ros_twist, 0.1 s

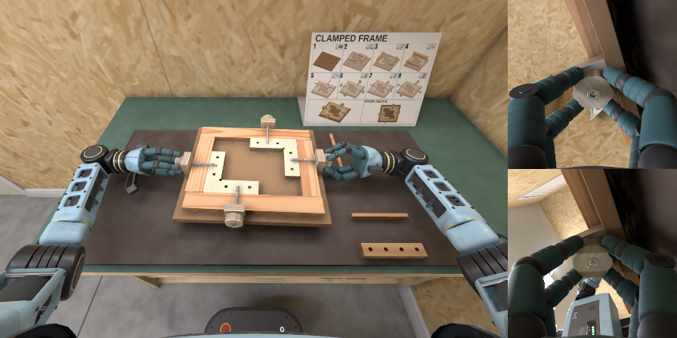R 505 -208 83, 4 100 0, -40 2 -92, 17, tips 19 -16 130, 19 17 131, -19 17 131, -19 -17 131. L 498 208 83, -4 -100 0, 39 -2 -92, 18, tips 19 18 130, 19 -16 130, -19 -15 130, -19 18 130. Base. Head 0 52. Camera 129 0 530, 61 0 -79, 0 -100 0

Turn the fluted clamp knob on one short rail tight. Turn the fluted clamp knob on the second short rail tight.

right_twist: {linear: {x: 0.000, y: 0.000, z: 0.000}, angular: {x: -0.02, y: 0.07, z: -0.05}}
right_gripper: {position: 0.002}
right_thumb: {thumb_x: 0.000, thumb_y: 0.000, thumb_z: 0.000}
right_index: {index_x: 0.000, index_y: 0.000, index_z: 0.000}
right_middle: {middle_x: 0.000, middle_y: 0.000, middle_z: 0.000}
right_ring: {ring_x: 0.000, ring_y: 0.000, ring_z: 0.000}
left_twist: {linear: {x: 0.003, y: -0.001, z: 0.003}, angular: {x: -0.01, y: -0.06, z: -0.01}}
left_gripper: {position: 0.003}
left_thumb: {thumb_x: 0.000, thumb_y: 0.000, thumb_z: 0.000}
left_index: {index_x: 0.000, index_y: 0.000, index_z: 0.000}
left_middle: {middle_x: 0.000, middle_y: 0.000, middle_z: 0.000}
left_ring: {ring_x: 0.000, ring_y: 0.000, ring_z: 0.000}
cmd_vel: {linear: {x: 0.000, y: 0.000}, angular: {z: 0.00}}
head: {pan: 0.00, tilt: 0.00}
